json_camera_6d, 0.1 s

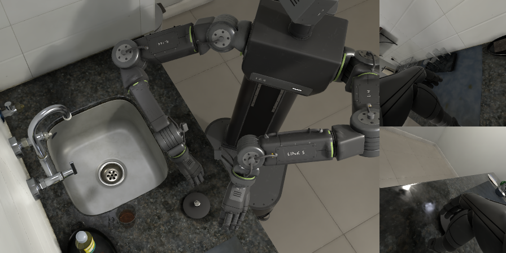R 2 153 1571, -11 42 90, 80 57 -17, 49, tips 13 9 105, 18 70 106, 3 70 105, -10 70 102, -23 72 92. L 100 221 1280, -6 45 89, 27 -85 45, 81, tips 13 10 103, 18 -89 104, 3 -90 105, -11 -90 102, -24 -88 86. Camera 2400, 6 -45 -89
{"right": {"position": [0.002, 0.153, 1.571], "rotation": [0.586, -0.704, 0.402, 0.803, 0.571, -0.172], "gripper": 0.049, "thumb": [0.013, 0.009, 0.105], "index": [0.018, 0.070, 0.106], "middle": [0.003, 0.070, 0.105], "ring": [-0.010, 0.070, 0.102], "little": [-0.023, 0.072, 0.092]}, "left": {"position": [0.100, 0.221, 1.280], "rotation": [-0.960, -0.272, 0.071, 0.275, -0.851, 0.448], "gripper": 0.081, "thumb": [0.013, 0.010, 0.103], "index": [0.018, -0.089, 0.104], "middle": [0.003, -0.090, 0.105], "ring": [-0.011, -0.090, 0.102], "little": [-0.024, -0.088, 0.086]}}

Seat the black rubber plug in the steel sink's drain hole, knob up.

{"right": {"position": [0.004, 0.158, 1.566], "rotation": [0.586, -0.703, 0.402, 0.803, 0.571, -0.172], "gripper": 0.049, "thumb": [0.013, 0.008, 0.105], "index": [0.018, 0.070, 0.106], "middle": [0.003, 0.071, 0.105], "ring": [-0.010, 0.070, 0.102], "little": [-0.023, 0.072, 0.092]}, "left": {"position": [0.100, 0.221, 1.280], "rotation": [-0.960, -0.273, 0.070, 0.274, -0.850, 0.449], "gripper": 0.081, "thumb": [0.013, 0.010, 0.103], "index": [0.018, -0.089, 0.104], "middle": [0.003, -0.090, 0.105], "ring": [-0.011, -0.090, 0.102], "little": [-0.024, -0.088, 0.086]}}
